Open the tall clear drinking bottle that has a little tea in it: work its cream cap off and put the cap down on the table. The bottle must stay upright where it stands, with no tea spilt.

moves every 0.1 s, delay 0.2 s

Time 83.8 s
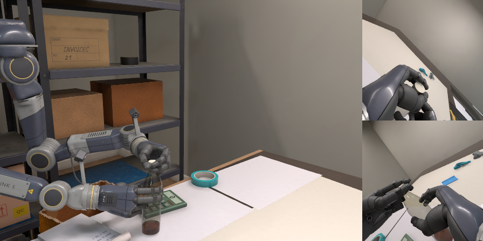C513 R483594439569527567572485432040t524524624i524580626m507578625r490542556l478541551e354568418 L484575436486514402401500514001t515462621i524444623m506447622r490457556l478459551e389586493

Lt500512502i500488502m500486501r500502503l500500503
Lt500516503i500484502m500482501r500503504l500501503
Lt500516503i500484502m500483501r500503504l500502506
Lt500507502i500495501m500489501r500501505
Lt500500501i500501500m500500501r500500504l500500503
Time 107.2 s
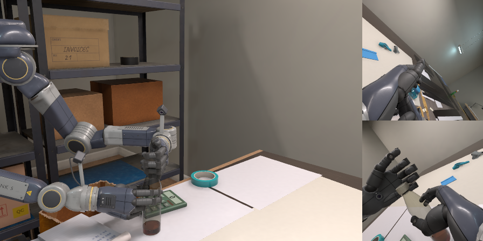C513 R483594437569526567572486432040t526525623i524581625m507578625r490543556l478542551e353569417 L473566430426500433433501574000t557401578i523434595m505433601r487436596l470441584e419575500

L499500501i500504496m500505495r500504496l501503497
Lt501500501i500505495m500505494r500505495
Lt500500501i500505494m500505493r501505494l501503497
Li500504494m500505493r501504494l500503497
Lt499500500i500503495m501504494r500503495l500502498
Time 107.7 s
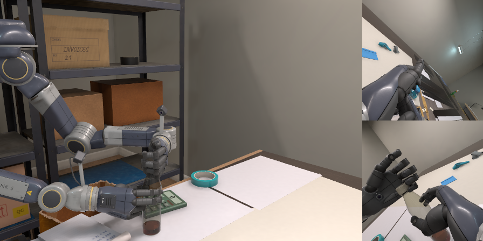C513 R483594437569526567572486432040t526525623i524581625m507578625r490543556l478542551e353569417 L473566430426500433433501574000t555400578i523440589m505440593r487443590l470444582e418575500

Li499503495m500503494r500503495l500502498
L500499501i500503495m500503494r500503495l500502498
Li500502495m500503494r500502495
Li500502495m500502494r500502495l500502498
L501499499501495499500i500502495m500502494r500502495
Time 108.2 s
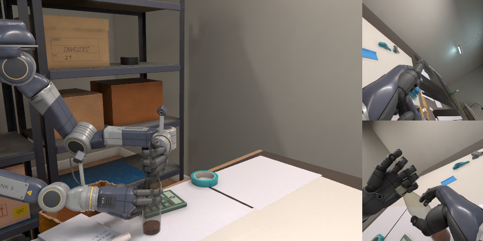C513 R483594437569526567572486432040t526525623i524581625m507578625r490543556l478542551e353569417 L473566430426500433433501574000t554400578i522446580m505446582r488449582l470446580e418575500

L501499497501491499500i500501495m500501494r500502495l501502498
L501499496500489500500i500501495m500501494r500502495l501502498e482509501
L502499495500488500500i500501495m500501495r500502495l500502498
L503499496501487500500i500500495m500500495l500502498
L503499497501486500500i501500495m500500495r500501495l500502498
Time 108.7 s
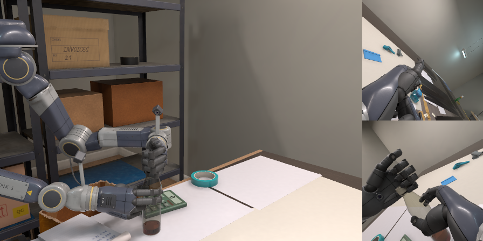C513 R483594437569526567572486432040t526525623i524581625m507578625r490543556l478542551e353569417 L473566428433500426426501567000t554400578i522449571m505449572r488452578l471449578e413578500

L503499498500487499500i501500496m500500495r500501495l500502498
L503499498500489500500i500500496m500499495r500501495l500501498
L502499499500492500500i500499496m500499495r500501495l500501498
Rt499548474 Li500499496m500499495r500501495l500501498
Li500499496m500499495r500501495l500501498
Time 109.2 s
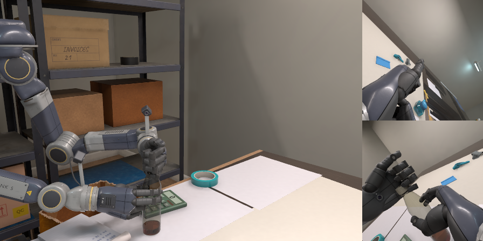C513 R483594437569526567572486432040t525525623i524581625m507578625r490543556l478542551e353569417 L476566425451500413413500549000t554400578i523449564m505450565r488455575l471452576e403583497

Li500499496m500499495r500501494l500501498
L500499501501499500500i500499496m500499495l500501498
L501499499501494500500i501499496m500499495r500500494
L503499497501488500500i501499496m500498495r500500494l500501497
Rt497548474 L504499497501486500500i500499496m500498495
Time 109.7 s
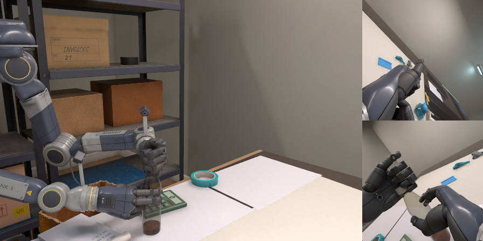C513 R482594438569526567572486432040t526525623i524580625m507578625r490543556l478542551e353569417 L476566425454500411411501546000t554400578i523451560m505452560r489458573l471453575e402583497

L504499497501485499500i500499496m500498495r500500494l500501497
L505499497500485499500m500498495l500501497
L504498498500486500500r499500494
R497515499500501504500 L502498499501491500500r499499494l500501497
L500498500501496500500r500499494
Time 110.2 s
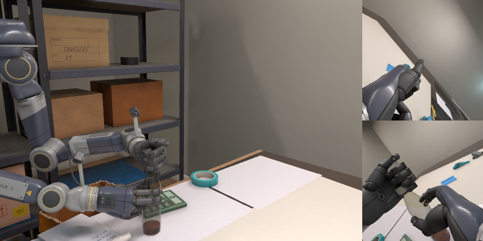C513 R482594437569526567572486432040t525525623i524580625m507578625r490543556l478542551e353569417 L479566423475500403403501525000t554400578i523453557m505454555r489461571l471456573e392586491

Lr500499493l500501497
hold
L500498500501498500500r500499493l501501497
L502499498501493500500
L505499497501488499500r500498493l500501497
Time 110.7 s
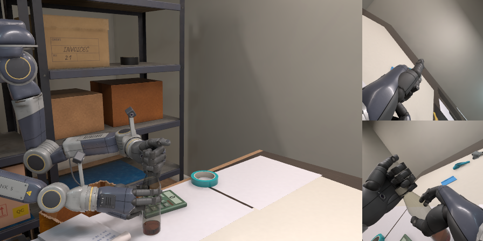C513 R482594438569526567572485432040t525524623i524580625m507578625r490543556l478542551e353569417 L481566422482500402402500518000t554400578i523453556m505455553r489464568l471459572e389587489

L506498497501485500500r500498493
L508498498501484500500r499498493l500500496
L507499498501485500500r499498493l500500496
L506499499501486500500l500500497
L503499500i500499499m500498499r500498497
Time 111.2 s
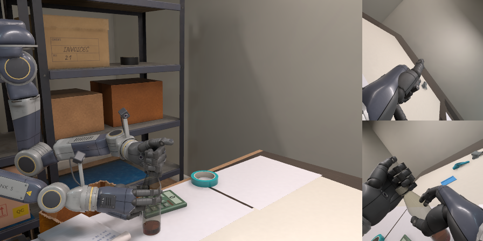C513 R483594437569526567572486432040t525524623i524580625m507578625r490543556l478542551e353569417 L485566421502500400400500498000t554400578i523453556m505455553r489467565l472462570e383588485

L501499500501497500500t499500499i500498498r500497494l500500497
Lt498499499
Li500498499r500497495
Lr500497495l501500498
L499499500501499500500
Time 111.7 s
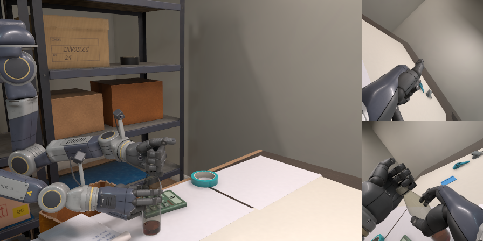C513 R483594437569526567572486432040t525524623i524580625m507578625r490543556l478542551e354569417 L487566421514500401401500486000t553400577i523453556m505455554r488469562l472464568e380588484

L501499500501496500500t501501500l500499497
L504499500501490500500l500499497
L506500501501485500500i500499499m500499500r500498499l500499499
L507500502501484500500l500499499
L506500502501485501500m500499499r500497497l500499497
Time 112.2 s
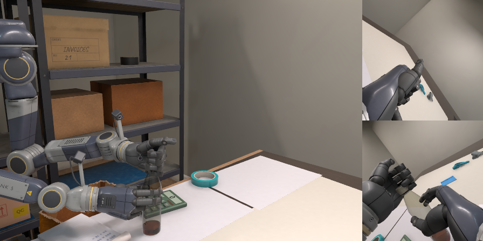C513 R483594437569526567572486432040t525524623i524580625m507578625r490543556l478542551e354569417 L488566421520500402402500480000t553400577i523453556m505455554r489470561l473465567e379588483

L505500503501488500500i500499500m500499500r500498500l500499499
L504500503501490500500i500499499r500498499l500499499
L503500503501491500500m500499499r500498498l500499498
L501499502501494500500m500498499
L500499502501497500500i501498499m500498498r500497497
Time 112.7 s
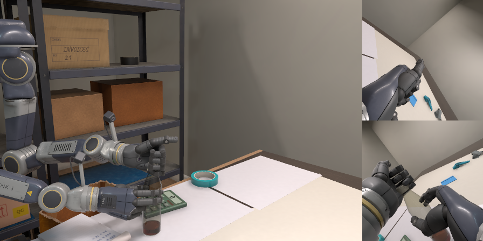C513 R483594437569526567572486432040t525525623i524580625m507578625r490543556l478542551e354568417 L492566422543500410410500457000t553400577i523454556m505455554r489471560l473466567e376588482

Ll500499498
Li501497499m500496498r500495493l500499495
L499499500500500500500r500495493
Lr500495493l500499495
L499500501r500495493
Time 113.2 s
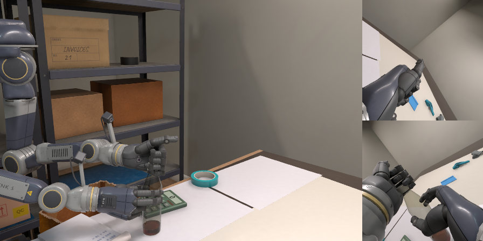C513 R483594437569526568572486432040t525525623i524580625m507578625r490543556l478542551e354568417 L493566422547500412412500453000t553400577i523453556m505455554r489472557l473467565e376588482

Ll500499496
Li500498495m500498495r500497494l500499496
Lt502500501i500499498m500499499r500496499l500498499
Lt506502502i499499509m500499512r500490512l499492502
Lt507503502i499494521m500493526r499481521l498486505
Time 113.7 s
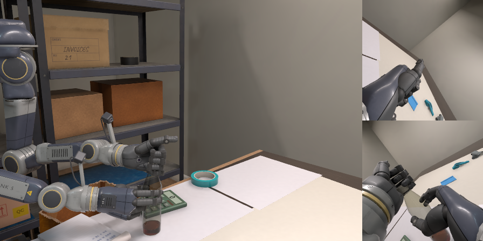C513 R483594437569526567572486431040t525524623i524580625m507578625r490543556l478542551e354568417 L493566422547499412412500453000t553400577i523453555m505455553r489472555l473468563e376588482

Lt507503501i499493519m500492526r499480519l498486503
Lt506503501i500495513m500493516r499484510
Li500497506m500495507r500491502l499492495
L499502502502501501500i500494512m500493512r500493510l499492503
L497502502502505501500i500494511m500493512l499492504
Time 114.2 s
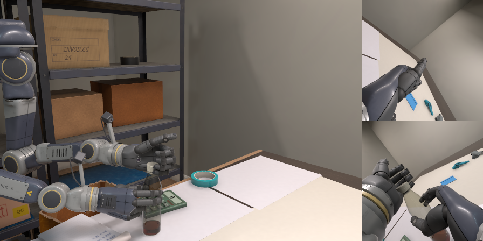C513 R483594437569526567572486432040t525525623i524581625m507578625r490543556l478542551e354568417 L493565422547499412412500453000t563404579i522448576m505448580r488451577l471455571e376588482

L495501502502508500500i500495507l499492504
L493501501502510500500i500491510m500490511r500492509l499491507
L492501500501512500500r500493509l500497506
L494500500500511500500i501487511m500485512r500487513l499494511
L497499500i501487508m500486508r499487508l499494507
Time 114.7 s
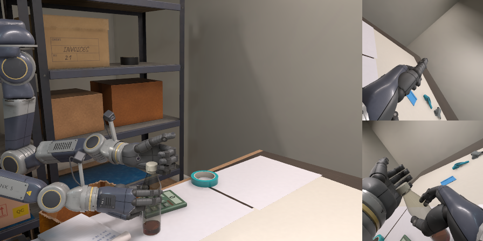C513 R483594437569526567571486431040t525524623i524580625m507578625r490543556l478542551e353569417 L491566423538501407407500462000t565405580i522440591m505439596r488443590l470443577e375588482

Li501489506m500488507r499488507l499494505
Lm500494503l499496503
Li500498501
hold
hold
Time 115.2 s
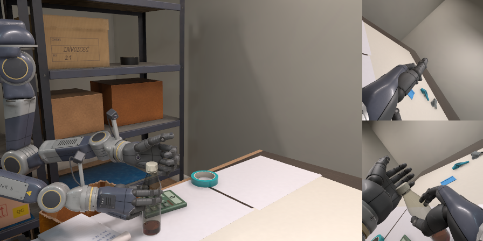C513 R483594437570526567571486431040t525524623i524580625m507578625r490543556l478542551e353569417 L489566422529501404404500471000t565405580i523423604m505420610r487425604l469435589e376588482

L498494502
L497488503500501500500
L497483504500502499500
L497481503501504499500
L499482504504509499500
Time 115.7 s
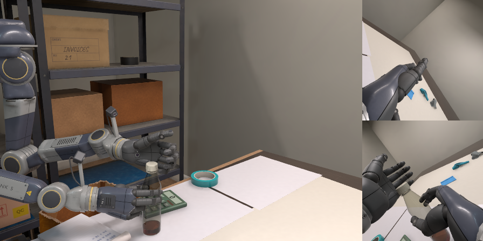C513 R483594437570526567571486431040t525524623i524580625m507578625r490543556l478542551e353569418 L488563423528501404404500472000t565405580i523422604m505419610r487424605l468434590e376588482

L501486506508513498500
L502491509510515498500
L502495510510516498500
L502497511510516497500
L502499511510515497500
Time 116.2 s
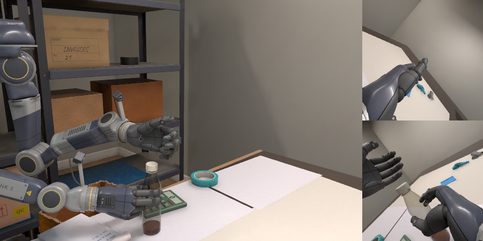C513 R483594437570526567571486431040t525524623i524580625m507578625r490543556l478542551e353569418 L487556426510510401401505490000t565405580i523422604m505419610r487424605l468434590e387588487

L502500511510515498500e531489523
L502501511511516498500
L501502510511516497500
L501503509510515497500
L501503508510515497500
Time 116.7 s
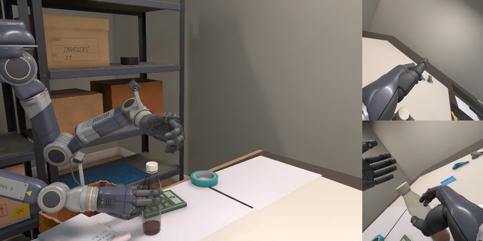C513 R483594437570526567571486431040t525524623i524580625m507578625r490543556l478542551e353569418 L487556432482529406403508521000t565405580i523422604m505419610r487424605l468434590e404582498

L502503508510515498500
L502504508510515498500
L501506507510515497500
L501506505509514497500
L501506503508512498500
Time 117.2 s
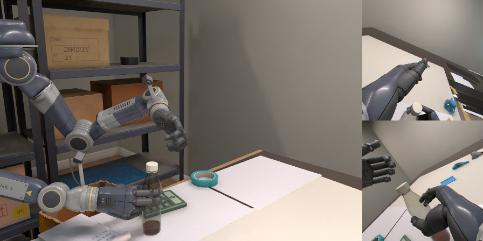C513 R483594437570526567571486431040t525524623i524580625m507578625r490543556l478542551e353569417 L487559437459547422413506549000t565405580i523422604m505419610r487424605l468434590e419573506

L500505501507510499500
L500504501505507499500
L500502500503504499500
hold
hold
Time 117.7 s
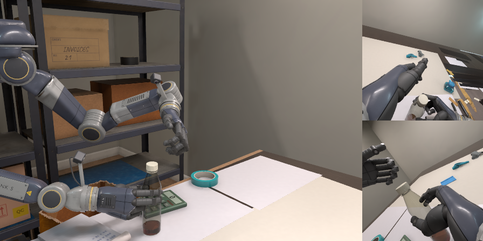C513 R483594437570526567571486431040t525524623i524580625m507578625r490543556l478542551e353569417 L487562440446558439426501567000t565405580i523422604m505419610r487424605l468434590e428565507

hold
Lt502502501i500499502
Lt511522515i500494512m500497504r500505498l501501500
Lt506553533i500484519m500490509r501517494l502506497
Lt477579541i500480516m501483512r502528479l505519490
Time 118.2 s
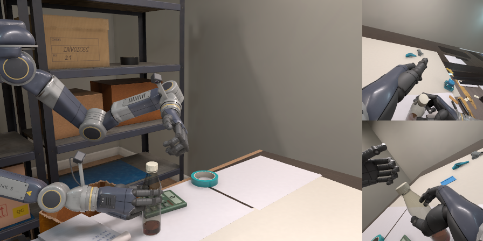C513 R483594437570526567571486431040t525524623i524580625m507578625r490543556l478542551e353569417 L487562439445559441427500568000t565405580i523422605m505419610r487424605l468434590e429564507

Lt446579529i500481507m501483510r503528467l508524478
Lt447556510m501487505l507519475
Lt468529498m500492502l507508484
Lt488512497r500501494l504501494
Ll502500496
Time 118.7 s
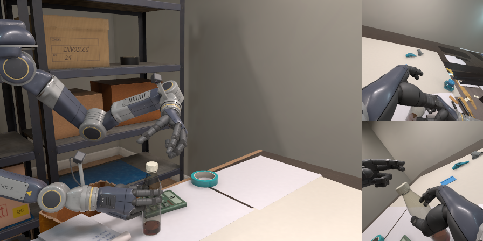C513 R483594437570526567571486431040t525524623i524580625m507578625r490543556l478542551e353569417 L487562440445559441427500568089t528500626i523395624m506397625r490458573l475460568e429564507

Lt498495501i500504501m500503500l501500497
L499503499t499485501i500515501m500512500
L497507498i500515501m500512500e497502502
L496510497t500489500i500511500m500512500
L496512496t500489500i500511500m500512500
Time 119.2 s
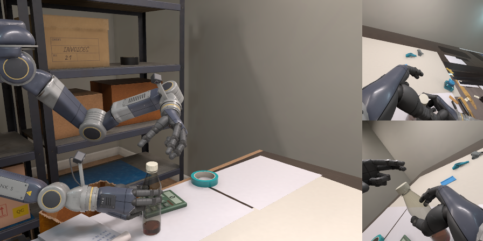C513 R483594437570526567571486431040t525524623i524580625m507578625r490543556l478542551e353569417 L487563439445559441427500568090t515505625i523401626m506399625r490459567l478461560e429565507

L497513496t500488500i500511500m500512500
L497513497t500495500i500504500m500511500
L498512498t500497500i500504500m500505500
L498511499t500498500i500502500m500501500r500500499
L499508499t501479497i500512499m500509498r500500498l501500498
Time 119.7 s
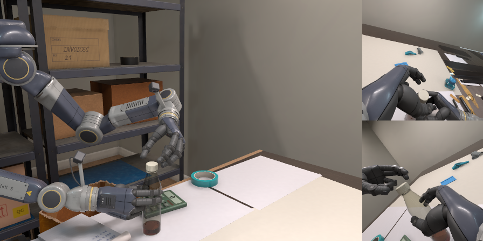C513 R483594437570526567571486431040t525524623i524580625m507578625r490543556l478542551e353569417 L486569438445559441427500568053t515487625i523419626m506418625r490459567l478461560e426567507

L499507499t500499500i500501500m500501500r500501500l501500500
Lt500504500
L500501500t499509501l500500501
hold
hold
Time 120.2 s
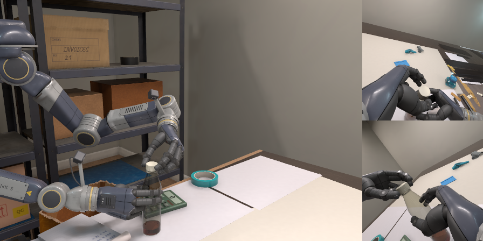C513 R483594437570526567571486431040t525524623i524580625m507578625r490543556l478542551e353569417 L485574437445559441427500568044t515481624i523424625m506423625r490460566l479461559e424569506

Lt500498500i500502500m500502500
L500500501t500493499i500503499r500499499l500500499
Lt500498500i500501500l501500500
hold
hold
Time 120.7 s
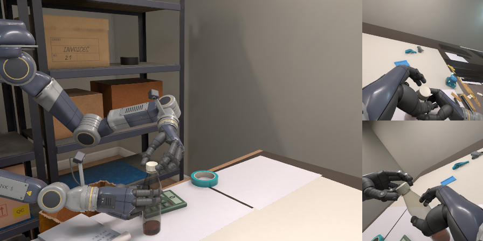C513 R483594437570526567571486431040t525524623i524580625m507578625r490543556l478542551e353569417 L485574437445559441427500568044t515482624i523424625m506423625r490460566l478461560e424569506

Lt500492500i500508500m500508500r500500501
Lt500494499i500503499m500503499
Lt502474493i499513497m500512496r500500498l500500498
Lt500496500i500504500m500504500r500500499l499500500
Lt500505501i501499501r500500501
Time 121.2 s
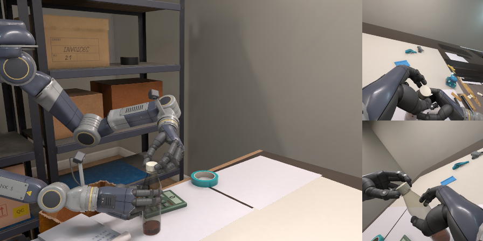C513 R483594437570526567571486431040t525524623i524580625m507578625r490543556l478542551e353569417 L485574438445559441427500568032t515475624i523429625m506428624r490460566l479461560e424569506

Lt502482494i499508498m500507498r500500499l501500500
Lt505457479i498520493m500517492r500500497l501499497
Lt508446464i497528488m499526486
Lt508448466r500500497
Lt508448465i494529487m498529485r500500497l501500498
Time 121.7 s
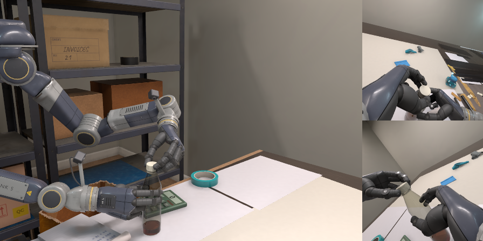C513 R483594437570526567571486431040t525525623i524580625m507578625r490543556l478542551e353569417 L485574438445559441427500568023t516471623i524433624m507433624r490460564l479460557e424569506

Li492518492m498532483l501499498
Lr500500497l500500498
Li495520491l500500498
Lr500499497l500500498
hold
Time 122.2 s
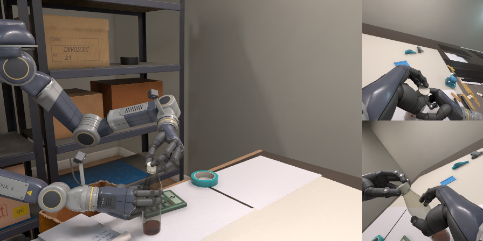C513 R483594437570526567571486431040t525525623i524581625m507578625r490543556l478542551e354569417 L485573437446559440427501568018t514468622i526440623m506431624r490460560l479460554e424569506

L499500500500500500500t511449465l500499498
hold
L500500500r500499499l500499499
hold
L499500500500500500500
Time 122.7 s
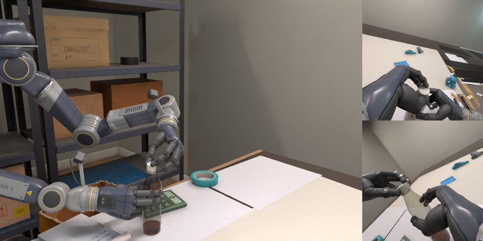C513 R483594437570526567571486431040t525525623i524581625m507578625r490543556l478542551e353569417 L485573437446559440427502568018t515468623i526440623m506431624r490459557l478459551e424569506

Lr499499499
hold
hold
Lt507461480i495515494m499524489
Lt502487496i498504499m500508498
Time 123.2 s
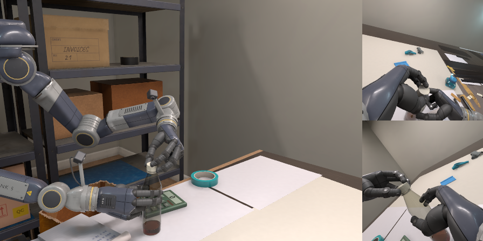C513 R483594437570526567571486431040t525525623i524580625m507578625r490543556l478542551e353569417 L485573437446559440427502568018t515468623i526440623m506431624r490457556l478458551e423570506

Lt500501500i500499500m501500500
Lt501502500i501497500m501498500
Lt501502499i501496500m501497500
Lt501503500i501494501m500496500r500500501
Lt501512501i500485502m500491500r500501502l500500503
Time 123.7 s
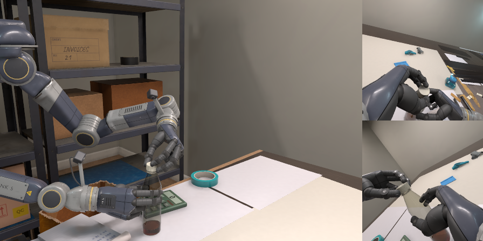C513 R483594437570526567571486431040t525525623i524580625m507578625r490543556l478542551e353569417 L485573438446559440427502568023t514471623i526439623m506429625r489457556l478458551e424570506

Lt501510501i499483502m500494500r500502506l500501504
Li496484501m500499500r500501504l501502506
Lt500501500i497498500m500504500
L500500500499500501500t500502500i499501500m500502500r500500502l500500502
L501501501496500505500i500503500l500500502
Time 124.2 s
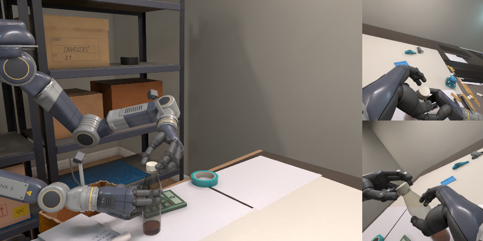C513 R483594437570526567571486431040t525524623i524580625m507578625r490543556l478542551e353569417 L485573438446559440427502568046t515482624i524420625m506422625r490459561l478460556e424569506

L502503501492500509500r500500502
L502504501488500512500r500500502
L501503501486500513500r500500502
L501503501486500512500r500500502l501501501
L500503501486500512500
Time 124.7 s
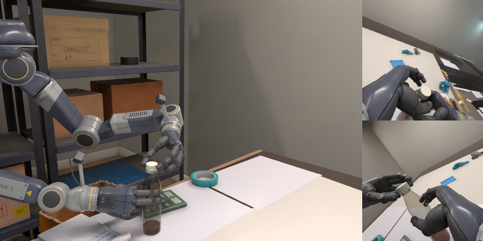C513 R483594437570526567571486431040t525524623i524580625m507578625r490543556l478542551e353569418 L485574438438541433426500568045t515483624i524423625m506423625r490459564l478460559e424570504

L500504501486500513500r500501501
L500504500487500513500
L500503500489500510500
L499501500492500507500
L499500500496500504500
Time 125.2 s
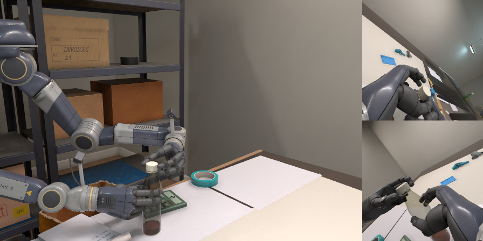C513 R483594437570526567571486431040t525524623i524580625m507578625r490543556l478542551e353569418 L486574438433508427426500568045t515483624i524423625m506423625r490460566l479461560e425571499

hold
L500500500
hold
Li500499500
Lt501488499i499505500m500506499r500500499l500499499
L499500500t500498500i500502500m500501500r500499500
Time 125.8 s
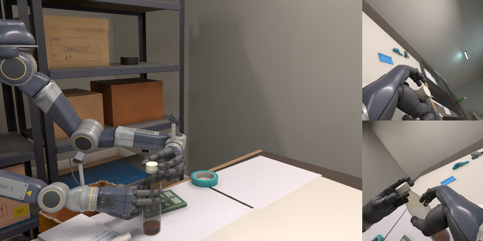C513 R483594437570526567571486431040t525524623i524580625m507578625r490543556l478542551e353569418 L486574438432500426426500568045t515483624i524423625m506423625r490460566l479461560e425572498

Lt501484497i499508499m500508498r500499499l500500499
Lt499504501i501499501m500498501r500500501l500500501
Lt499500501i501502501m500503501
L500500500t499506501i501503500m500503501
Li500506500l501500500
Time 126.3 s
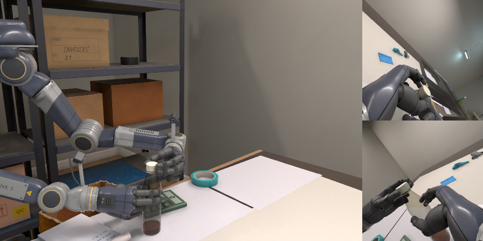C513 R483594437570526567571486431040t525524623i524580625m507578625r490543556l478542551e353569417 L485575438432501426426500568031t516474623i523428625m506429624r490459565l478461559e424572498

Li500505500m500505500
Li500504500
Lt502483497i499507498m500507497r500500499l500500499
Lt504461486i497517494m500516492r500500497l500500497
Lt507447470i496526488m499525486
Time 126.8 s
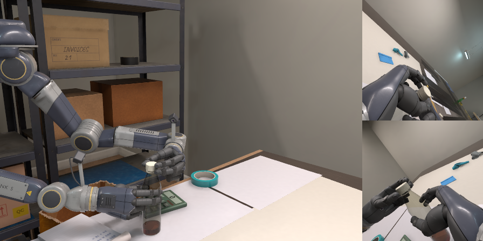C513 R483594437570526567571486431040t525524623i524580625m507578625r490543556l478542551e353569418 L486575438432501426426500568032t514480624i524433626m506433626r490460566l479461560e425572498

Lt508447467i496529487m499527485r500500497l501500497
Lt508446465i497531485m498529484r500500497
Ll501499498
Li496532485m500526486r500500497l500500498
Ll500500498
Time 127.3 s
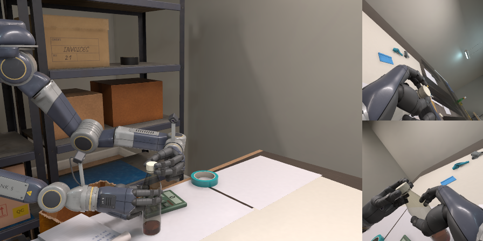C513 R483594437570526567571486431040t525524623i524580625m507578625r490543556l478542551e353569418 L485575438432501426426500568021t516472623i524434625m505437624r490460562l479461556e424572498

Lr500499497l500500498
hold
Lr500499498l500499498
hold
L499497500
